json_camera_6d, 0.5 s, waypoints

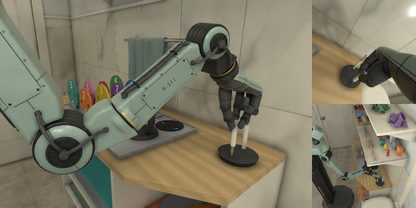R 221 50 590, 8 94 34, 86 -24 45, 2, tips 20 43 148, 31 63 150, 8 65 150, -13 52 67. Base. Camera 345, 1 -96 -29
{"arm": {"position": [0.221, 0.050, 0.590], "rotation": [-0.505, -0.258, 0.824, 0.859, -0.241, 0.451], "gripper": 0.002, "thumb": [0.020, 0.043, 0.148], "index": [0.031, 0.063, 0.150], "middle": [0.008, 0.065, 0.150], "ring": [-0.013, 0.052, 0.067]}, "base": [0.000, 0.000, 0.000]}

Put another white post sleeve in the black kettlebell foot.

{"arm": {"position": [0.221, 0.089, 0.601], "rotation": [-0.504, -0.257, 0.824, 0.859, -0.245, 0.449], "gripper": 0.000, "thumb": [0.020, 0.048, 0.147], "index": [0.030, 0.060, 0.149], "middle": [0.008, 0.063, 0.148], "ring": [-0.013, 0.052, 0.067]}, "base": [0.000, 0.000, 0.000]}
